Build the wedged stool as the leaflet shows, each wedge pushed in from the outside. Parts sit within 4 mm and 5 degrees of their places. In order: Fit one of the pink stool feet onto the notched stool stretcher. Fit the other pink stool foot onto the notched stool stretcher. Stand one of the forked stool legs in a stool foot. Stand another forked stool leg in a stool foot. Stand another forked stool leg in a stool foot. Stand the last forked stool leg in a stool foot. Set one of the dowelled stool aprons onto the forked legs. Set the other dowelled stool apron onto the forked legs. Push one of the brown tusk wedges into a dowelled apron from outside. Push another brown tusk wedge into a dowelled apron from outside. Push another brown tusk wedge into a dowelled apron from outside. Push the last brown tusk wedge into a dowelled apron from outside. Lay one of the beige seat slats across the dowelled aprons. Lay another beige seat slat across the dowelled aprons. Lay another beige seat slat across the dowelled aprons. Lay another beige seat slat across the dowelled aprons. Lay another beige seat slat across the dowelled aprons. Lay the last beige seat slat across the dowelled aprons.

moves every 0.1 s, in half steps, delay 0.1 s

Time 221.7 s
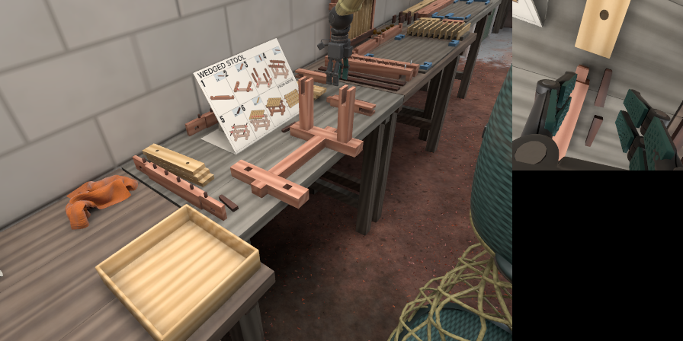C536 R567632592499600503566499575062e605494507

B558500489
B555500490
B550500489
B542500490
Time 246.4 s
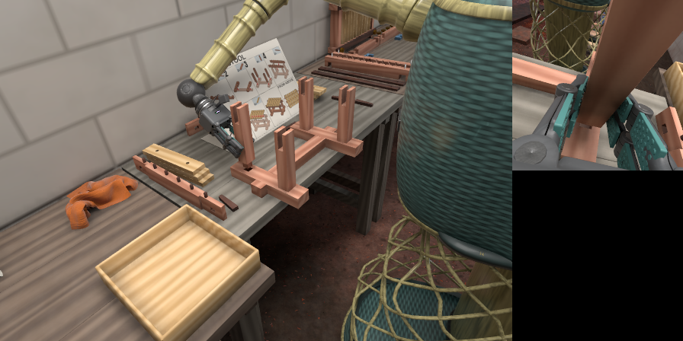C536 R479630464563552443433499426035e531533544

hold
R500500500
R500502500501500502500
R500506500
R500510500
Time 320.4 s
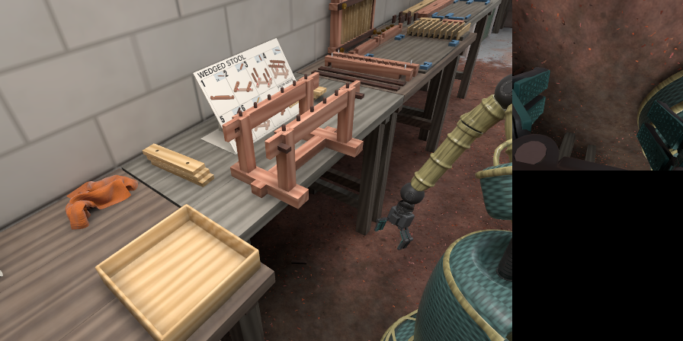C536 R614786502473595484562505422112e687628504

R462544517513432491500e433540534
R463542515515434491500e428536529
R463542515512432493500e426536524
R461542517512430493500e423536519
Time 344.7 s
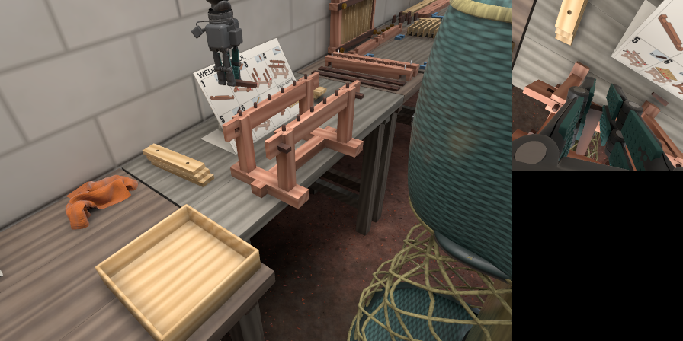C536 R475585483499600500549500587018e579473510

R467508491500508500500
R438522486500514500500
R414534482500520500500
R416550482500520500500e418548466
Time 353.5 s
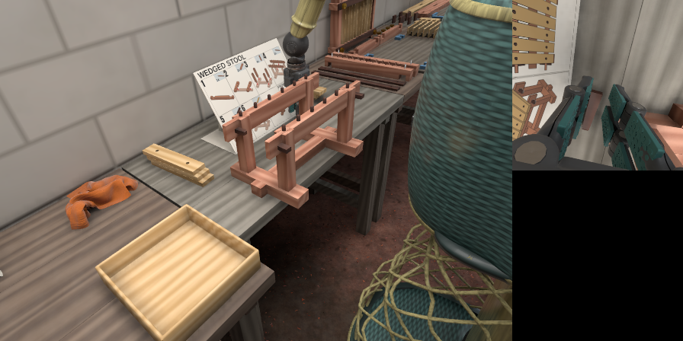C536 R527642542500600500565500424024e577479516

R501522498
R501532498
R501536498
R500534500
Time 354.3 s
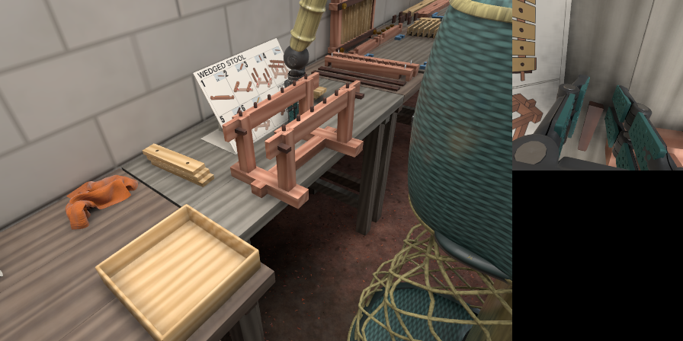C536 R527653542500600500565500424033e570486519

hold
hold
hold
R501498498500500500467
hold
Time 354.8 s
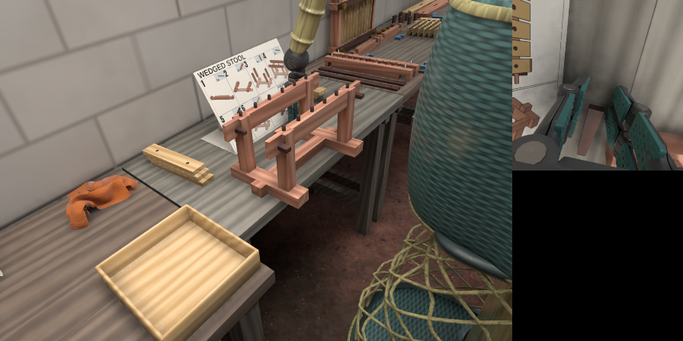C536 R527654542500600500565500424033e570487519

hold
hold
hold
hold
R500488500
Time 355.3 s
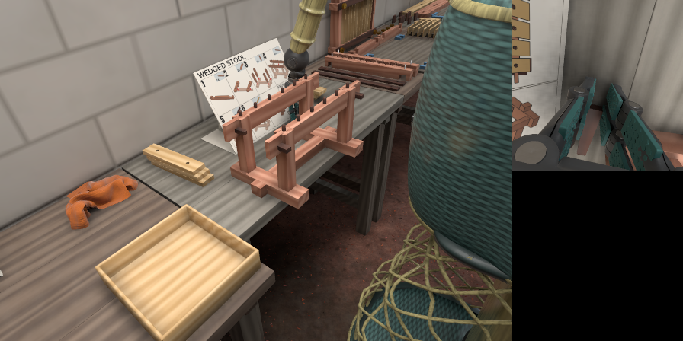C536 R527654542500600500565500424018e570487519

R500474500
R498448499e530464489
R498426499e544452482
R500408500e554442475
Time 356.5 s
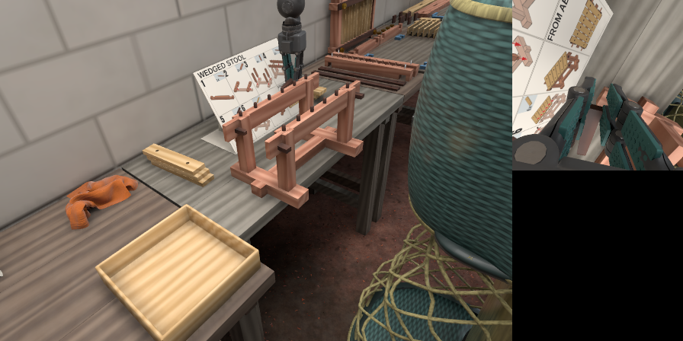C536 R523607543500600500592500460018e601464515

R481440503500432500500e555504535
R481446503500434500500e548510537
R483454504500434500500e541514540
R480468505500434500500e532522543
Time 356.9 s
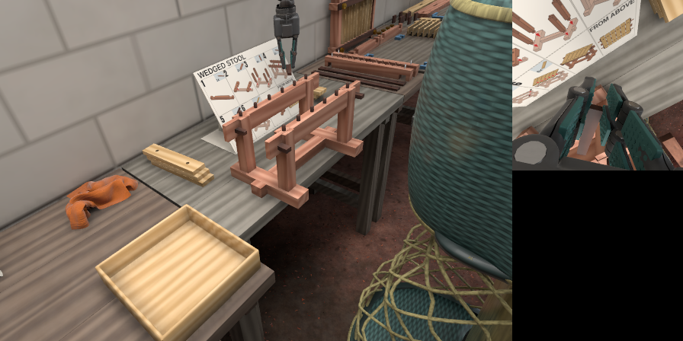C536 R519595544500600500600500510018e612465522

R481482503498434499500
R483496504500436500500
R483506504500438500500
R485520500500450500500e500534539
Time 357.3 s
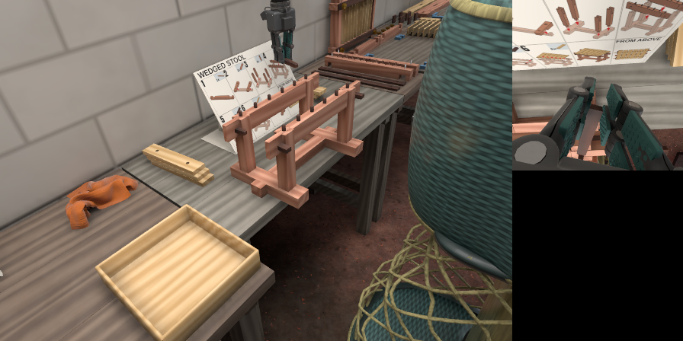C536 R515594545500600500583500556018e615472532

R489534501500464500500
R496548499500480500500
R503554495500492500500
R509548488
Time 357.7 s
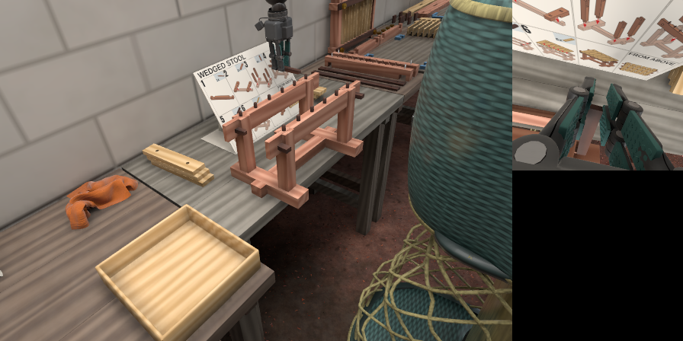C536 R514603545501600500572500570018e612477537

R512534485
R514520485
R511508490e507502504
R503502495
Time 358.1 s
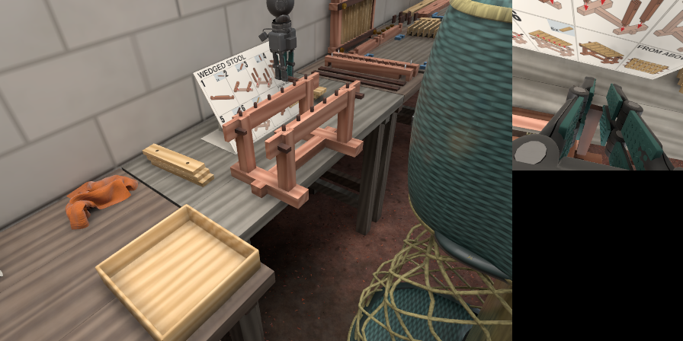C536 R517609542501600500572499570018e611478537

R501500498
hold
hold
R503500497
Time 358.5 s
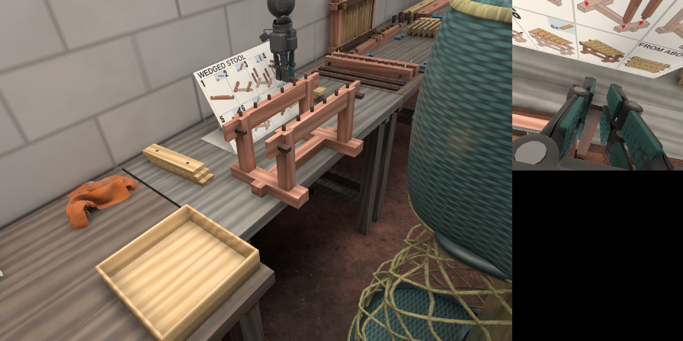C536 R517609542501600500572500570018e611478537

R503500495499500502500
R506500491
R512498487
R514498485
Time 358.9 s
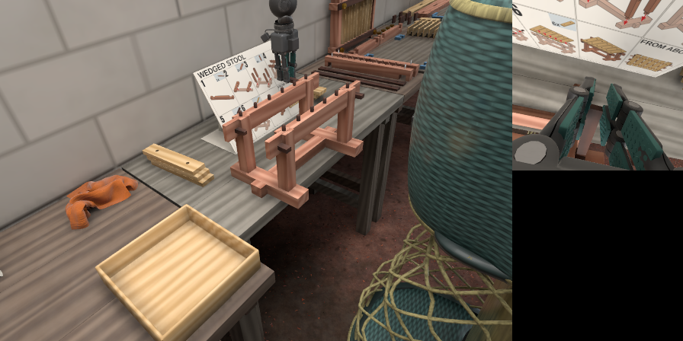C536 R519609540500600500572500570018e613477536

R514498485
R512500487
R511500488
hold
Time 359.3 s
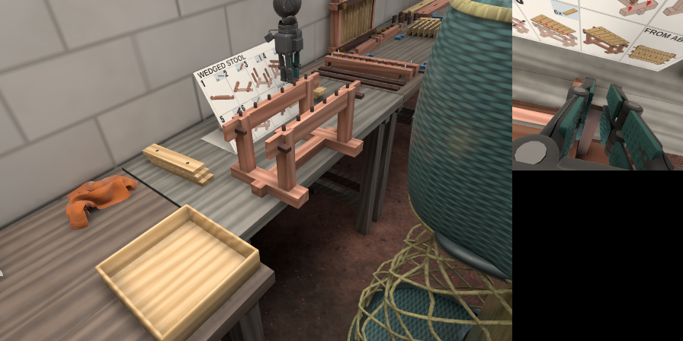C536 R522609537500600500572500570018e614475535

hold
hold
hold
hold
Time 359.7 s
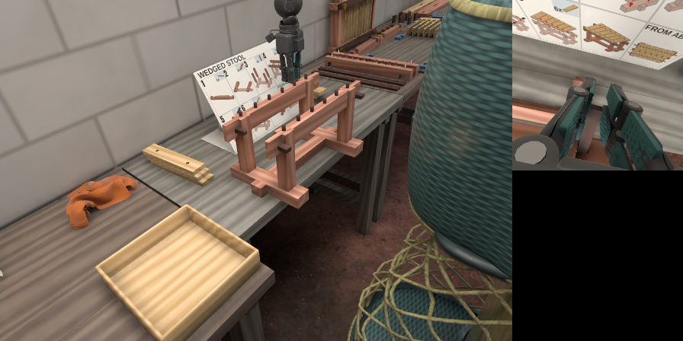C536 R522609537500600500572500570018e614475535

R503500495
R509500490
R517500484
R523498477e514490495
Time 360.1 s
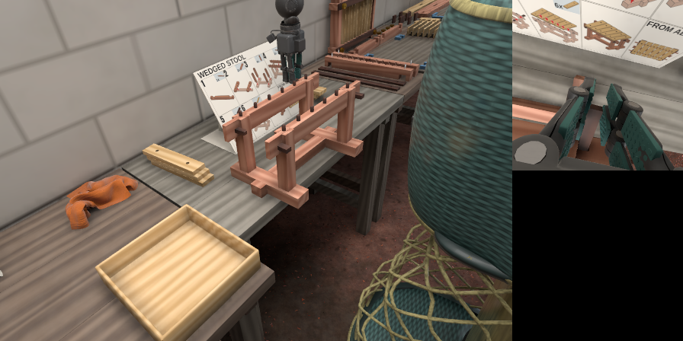C536 R524609535500600500572500570018e615474534

R523498475e514490495
R520500478e510490492
R512500485e506494493
R507498489e505498497
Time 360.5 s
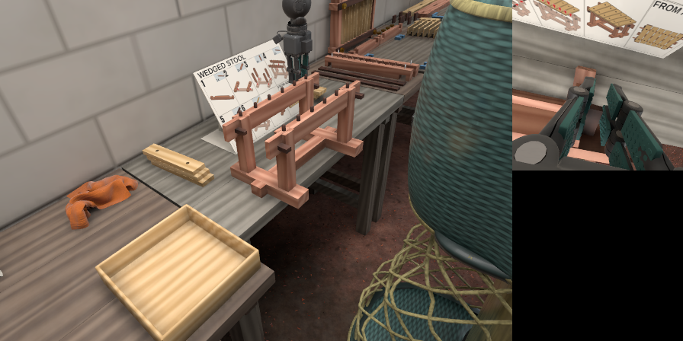C536 R528609531500600500572500570018e618472532

hold
hold
R500500500
hold
R500500500500500500518
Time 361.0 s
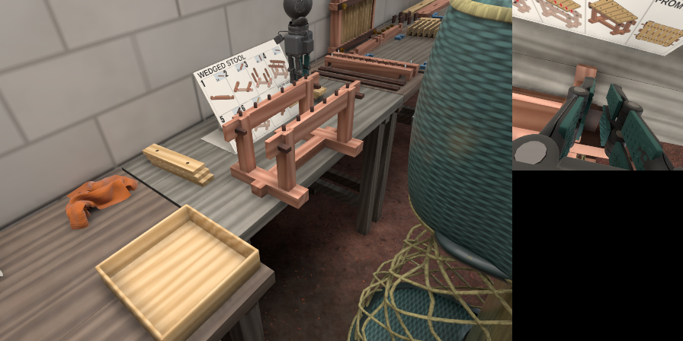C536 R528609531500600500572500570018e618472533

hold
hold
hold
hold
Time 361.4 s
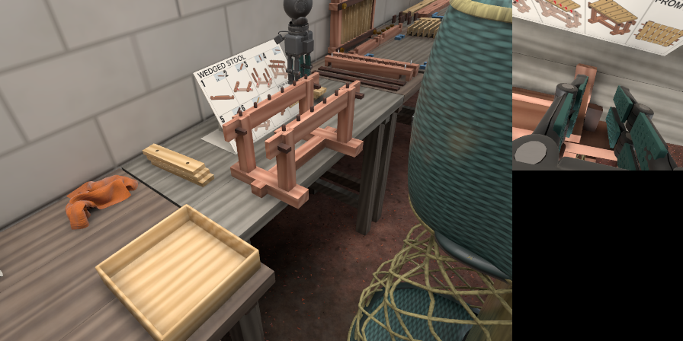C536 R528609531500600500572500570036e618472533

hold
R495494503
R489488510
R484478523
R482468537
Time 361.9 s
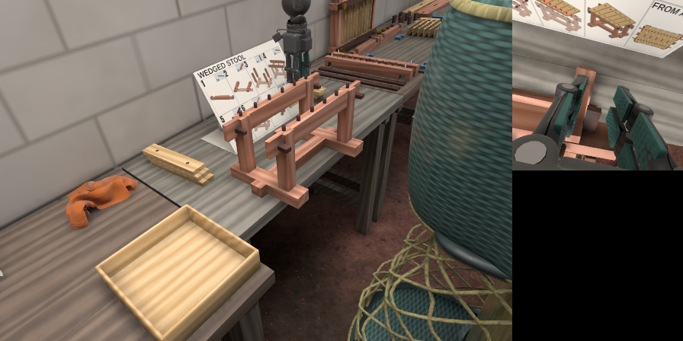C536 R526605534500600500572500570036e619472533

R486456561
R496450580500498500540e539516527
R507450599e550520532
R516450614500498500500e550522532
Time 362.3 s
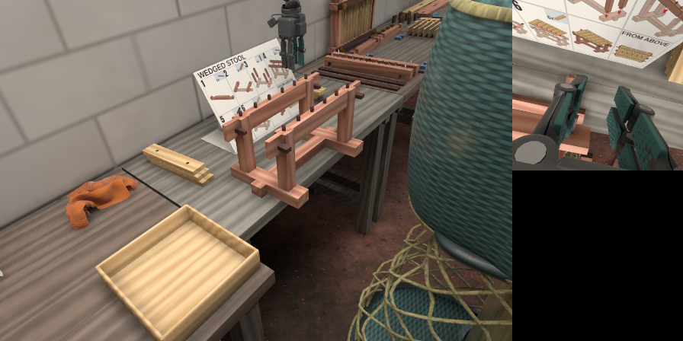C536 R525596550500600499571501570057e626475538

R519452617502498501500e544522528
R521456617502496501500e537524526
R521462619e526526527
R520468621502498499500e518530527
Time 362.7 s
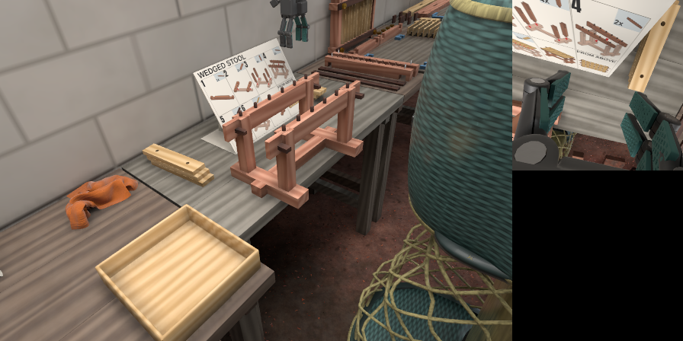C536 R529586576499600499569501572076e635481545

R519480617502498499500e509532529
R517496608502498499500e501534529
R515528586
R511566563502498499500
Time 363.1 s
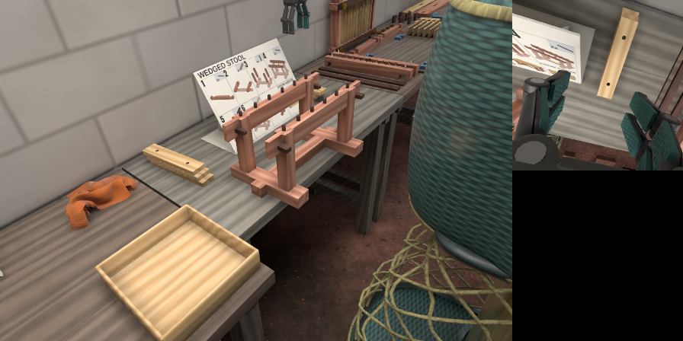C536 R533586599500600499568501573076e636489552

R504602538
R502626523e477552533
R502632515e476558535
R503630513
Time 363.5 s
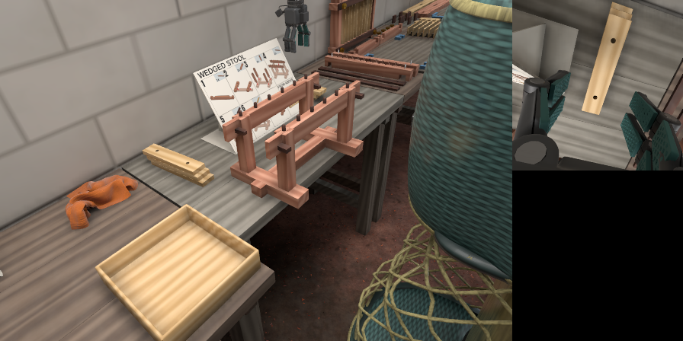C536 R534614607501600500568500573076e630500559

R501622511
R502610509499498502500e475554526
R502580507e484544521
R503550505e491526512
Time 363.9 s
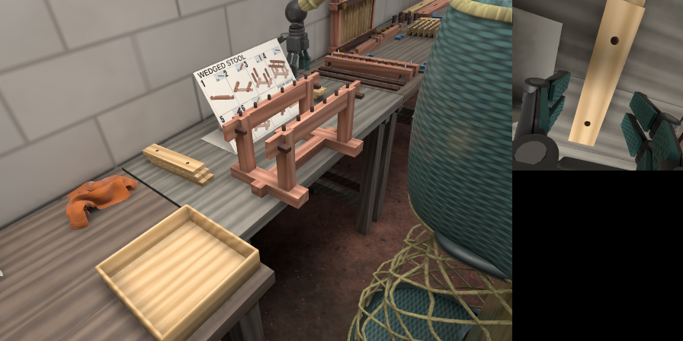C536 R535635610500600499567501574076e624511564

R500520500e495510505
R499504496e498502499
Re501498498
hold
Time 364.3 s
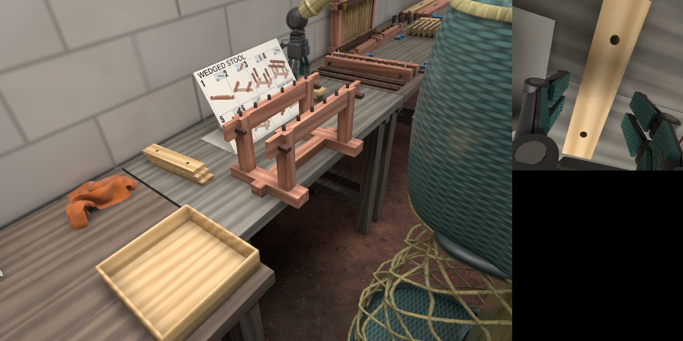C536 R535637609500600499567501574076e623512564

R498502499
R499510498
R501516496
R501528496
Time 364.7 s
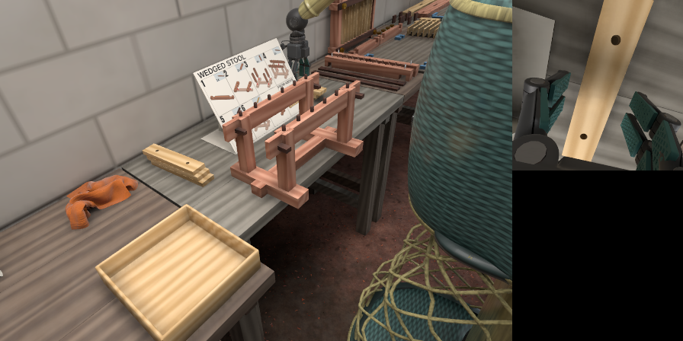C536 R535639609500600499567501574076e622513565

R501534498
R500528500e494516507
R500516500e497512505
R501506498e499504502
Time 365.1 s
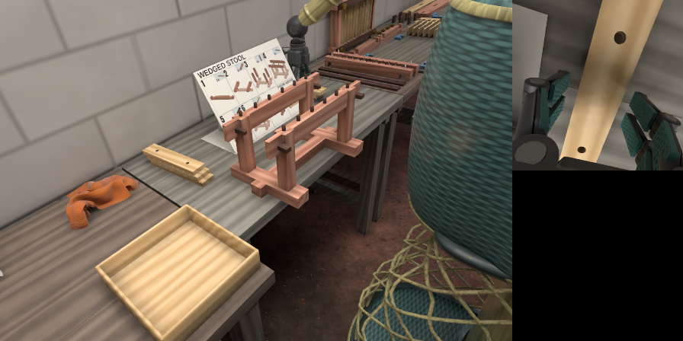C536 R535645609500600499567501574076e621516566

hold
hold
R501498498502500501460
R500498500502500501460
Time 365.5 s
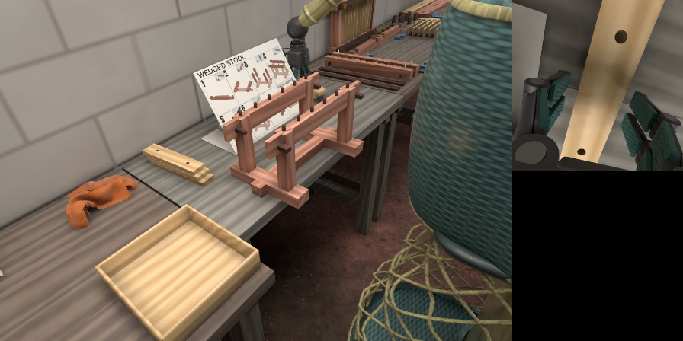C536 R535645609500600500567500574074e621516566

R498498499500500500460
R499500498500500500460
R501500498500500500490
R501500498500500500490
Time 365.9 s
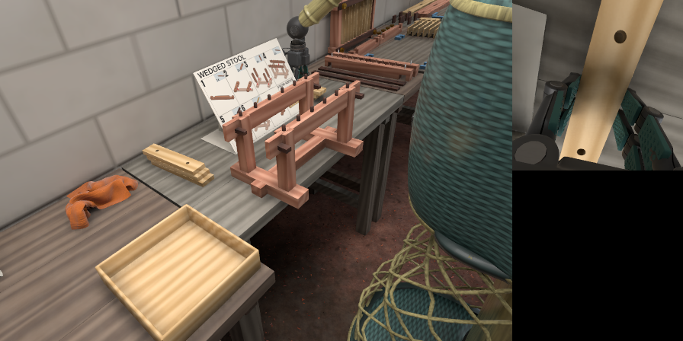C536 R535645609500600500567500574051e621516566

R500500500500500500490
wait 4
R501492498
R499482498
R499460496
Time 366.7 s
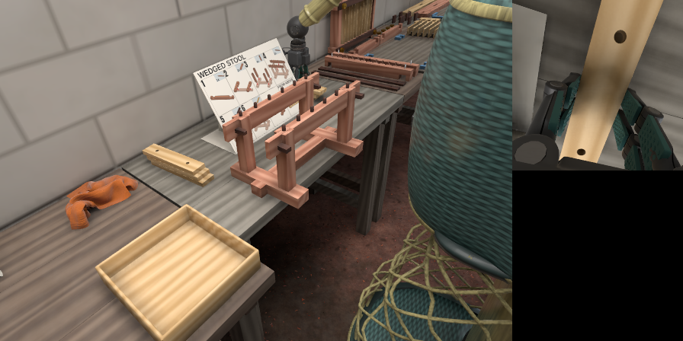C536 R535643609499600500567500574051e621515565

R498436491e521470489
R498410485e529456483
R501392480e533446476
R501382473e535440470
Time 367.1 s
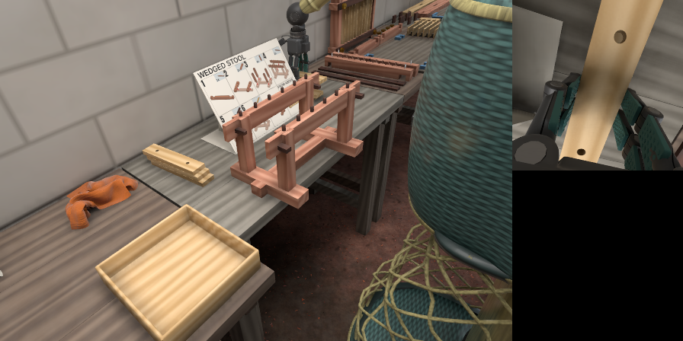C536 R535626606499600500567501574051e627505562

R501380471e535442468
R501378471e533442467
R501376471e533446467
R500376467e532448465
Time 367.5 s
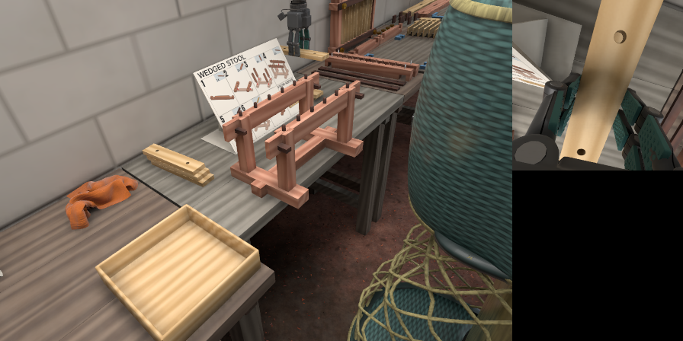C536 R536597599499600500567501574051e635493555

R502382461501500498500e530450462
R504402445e528452462
R505424427e528454462
R508452407e528456462
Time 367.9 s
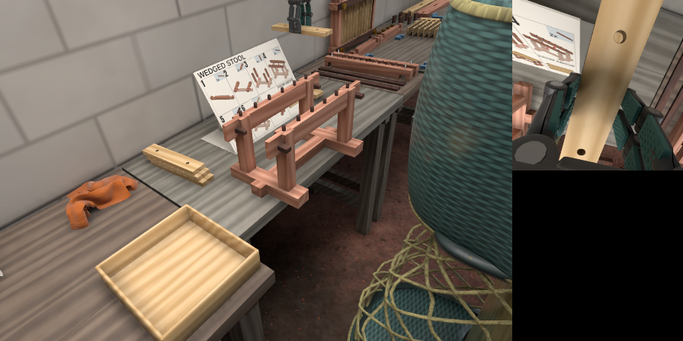C536 R537579589499600501567500574051e642482546

R510474391e527460461
R510488381e525462461
R509498376e520464464
R510508374e513466464
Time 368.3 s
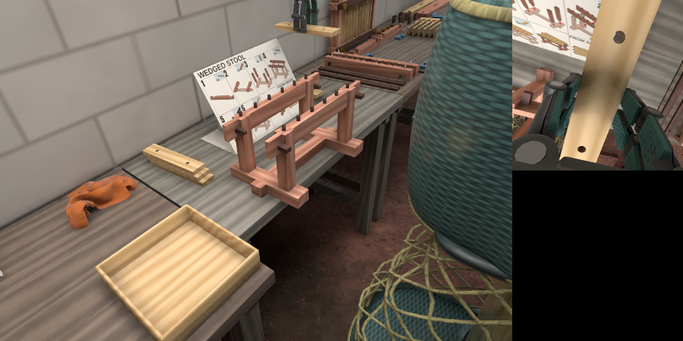C536 R540576561500600501567499574052e648473538

R510516373e506468462
R510522373e499470465
R512526375e492472467
R510528381e486472467
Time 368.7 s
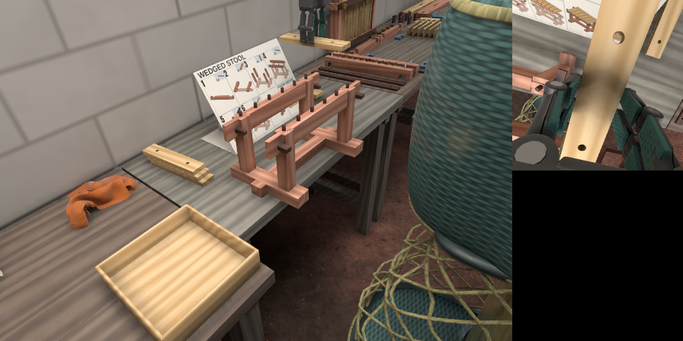C536 R543581534500600501567499574052e648466529

R512532383e479474468
R510532389e474476466
R508534397e467478469
R508536415
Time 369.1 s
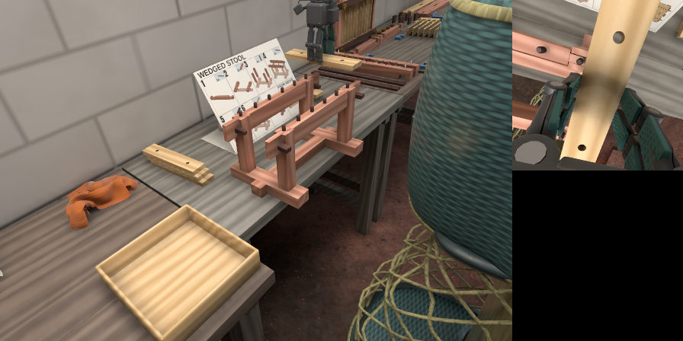C536 R545588511500600502567499574052e642460521

R505536439
R503530466
R500520485
hold
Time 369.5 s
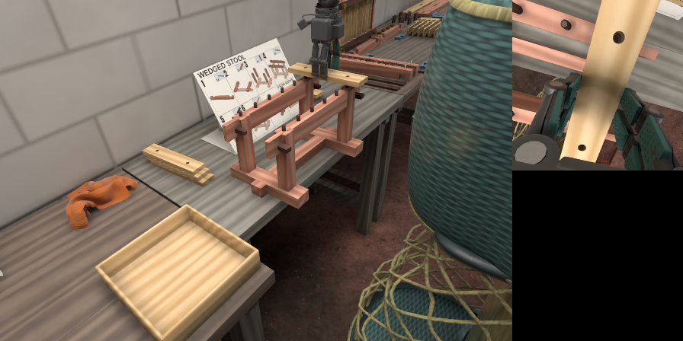C536 R546594505500600501567499574052e636458518

R500502500500498500500
hold
hold
R501496498
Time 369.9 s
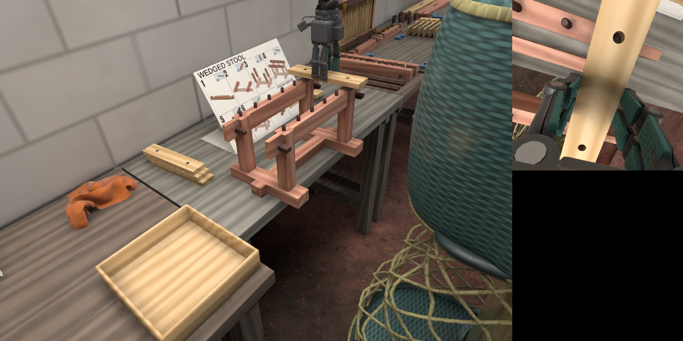C536 R546594505500600501567499574052e636458519

R501494498
R501492498498502499500
R498494499
R498500499
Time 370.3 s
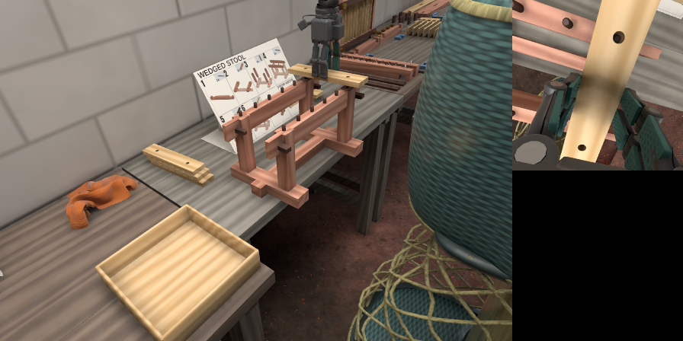C536 R546593505500600500567500574052e637459519

R498506499
R500510500
R500512500
R501512498
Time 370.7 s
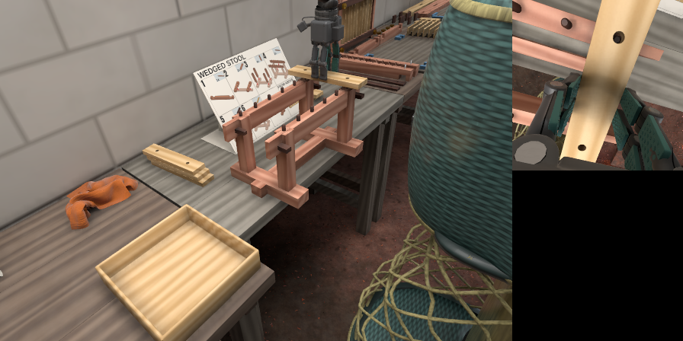C536 R546595505501600500567500574052e635459519

R501512498
R501512498e494506507
R500510500
R498506499
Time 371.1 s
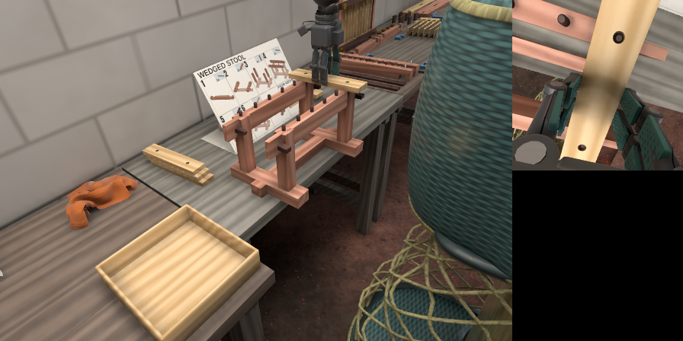C536 R546598505500600500567500574052e633460520

hold
hold
hold
R501502498500500500514
hold
